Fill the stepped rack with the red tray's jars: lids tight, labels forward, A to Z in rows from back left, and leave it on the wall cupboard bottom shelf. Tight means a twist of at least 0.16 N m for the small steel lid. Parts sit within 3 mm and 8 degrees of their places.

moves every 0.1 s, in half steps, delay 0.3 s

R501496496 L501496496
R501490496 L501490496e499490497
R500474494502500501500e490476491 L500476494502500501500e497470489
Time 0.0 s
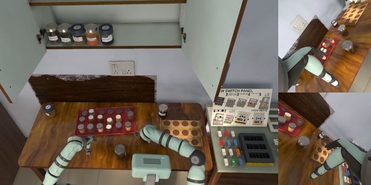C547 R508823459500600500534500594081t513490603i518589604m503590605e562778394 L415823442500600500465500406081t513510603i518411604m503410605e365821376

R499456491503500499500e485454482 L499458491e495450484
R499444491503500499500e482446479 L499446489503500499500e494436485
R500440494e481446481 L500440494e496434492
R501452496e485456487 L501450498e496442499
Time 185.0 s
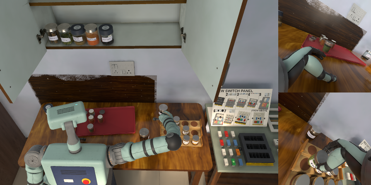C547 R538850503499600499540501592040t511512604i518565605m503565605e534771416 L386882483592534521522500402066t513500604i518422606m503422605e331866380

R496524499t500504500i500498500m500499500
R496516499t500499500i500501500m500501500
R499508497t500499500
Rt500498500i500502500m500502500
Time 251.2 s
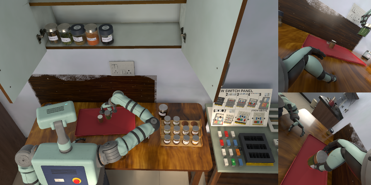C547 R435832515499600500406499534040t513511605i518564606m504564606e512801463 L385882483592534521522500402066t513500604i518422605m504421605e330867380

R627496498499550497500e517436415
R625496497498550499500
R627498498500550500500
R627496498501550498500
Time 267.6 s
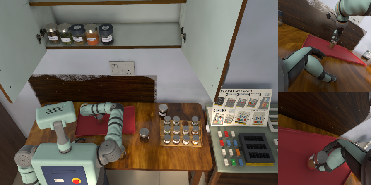C547 R409872539500600500576500565040t513511604i517563605m503563605e453800494 L385882483592534521522500403066t513500604i518422605m504421605e331867380

R501426496500424500500t502528494i499482496m500490497
R500432494498420499500t502528493
R494440481498418499500
R488450467499418502500i499482495
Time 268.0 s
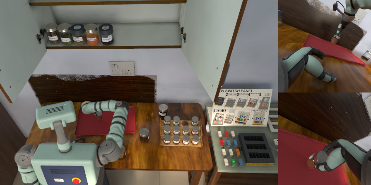C547 R409860539500600501549499587039t514511604i518563605m503563605e462794493 L385882483592534521522500403066t513500604i518422605m504421605e330867380

R482468452499418502500
R477486442500418500500
R476494439500418500500
R476498437497416501500
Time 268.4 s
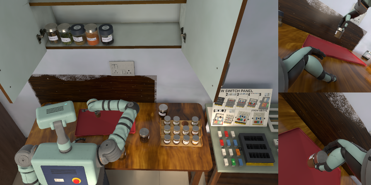C547 R407848534500600500488500599039t514511604i518562605m503563605e479791489 L385882483592534521522500403066t513500604i518422605m504421605e330867380

R476500437497416501500e523506487
R474498439497418501500
R474498439497418501500
R475498437497418501500t501528493
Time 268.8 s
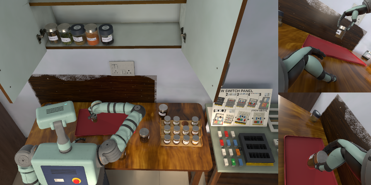C547 R402848520501600501431500573039t514511604i517562605m503563605e488794484 L385882483592534521522500403066t513500604i518422605m504421605e330867380

R475498437497418501500
R474496439498418499500
R474498439498418499500
R472500438496418501500
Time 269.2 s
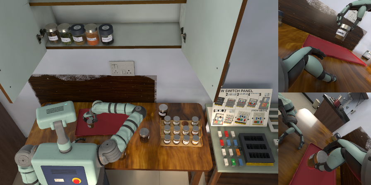C547 R397848507500600501402500518039t514511604i517562605m503563605e490795483 L385882483592534521522500403066t513500604i518422605m504421605e331867380

R473500436496416499500
R475502437498416499500
R478516446498418499500
R481534456498418499500 Lt500496500i500502500m500503500
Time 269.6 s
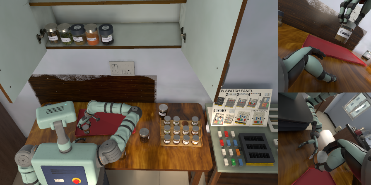C547 R391848494500600501410500457039t513511604i517562605m503563605e483801487 L385882483592534521522500403066t513500604i518422605m504421605e331867380

R489550471498418499500 Lt500493500i500505500m500505500
R496558486500418500500 Lm500505500
R497564495501420498500t500528493 Lt500494500i500505500m500505500
R499568497501428498500 Lt500494500i500505500m500505500
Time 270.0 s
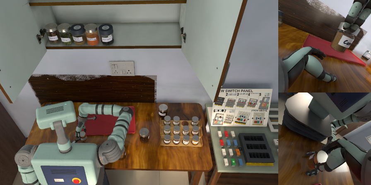C547 R387852484500600500447500415039t513511604i517562605m503563605e468806492 L385882483592534521522500403065t513499604i518422605m504421605e331867380

R501558498500454500500 Lt500495500i500505500m500505500
R501544496503480499500 Lt500495500i500505500m500505500
R501524496503494499500 Lt500496500i500505500m500505500
Lt500496500i500505500m500505500
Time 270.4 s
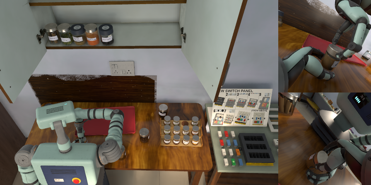C547 R386869482500600499509499400039t512511604i517562605m503563605e452814493 L385882483592534521522500403049t513491604i518429605m504429605e331867380

Lt500500501i500501500m499500500
Lt501490499i500506499m500503499
Lt502479496i499512498m500506499
Lt502471493i499517497m500509498
